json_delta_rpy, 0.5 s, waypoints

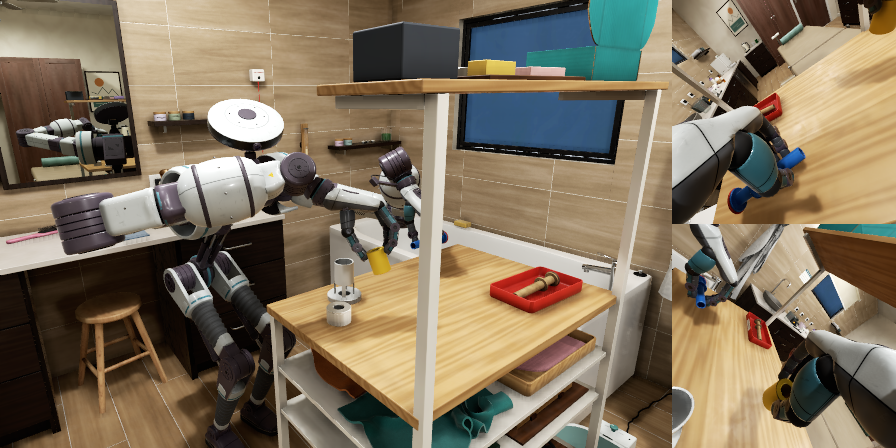R 776 -142 177, 37 3 -93, 69 65 30, 34, tips 22 28 153, 29 82 154, 6 83 155. L 722 181 98, 0 5 -100, -99 14 0, 16, tips 22 -40 153, 30 -76 154, 5 -76 155. Camera 1319 -942 519, -61 74 -28, 77 63 -2

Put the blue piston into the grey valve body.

{"right": {"position": {"x": -0.1, "y": 0.2, "z": -0.3}, "grip": 0.17, "thumb": {"thumb_x": 0.3, "thumb_y": 15.0, "thumb_z": -3.0}, "index": {"index_x": 0.1, "index_y": -8.3, "index_z": -1.7}, "middle": {"middle_x": 0.4, "middle_y": -6.8, "middle_z": -2.1}}, "left": {"position": {"x": -19.1, "y": -76.4, "z": 99.4}, "rotation": {"roll": -36.5, "pitch": 4.9, "yaw": 2.2}, "grip": 0.01, "thumb": {"thumb_x": 1.9, "thumb_y": -21.8, "thumb_z": -7.7}, "index": {"index_x": -0.6, "index_y": 14.3, "index_z": -4.8}, "middle": {"middle_x": 0.7, "middle_y": 8.9, "middle_z": -3.7}}}
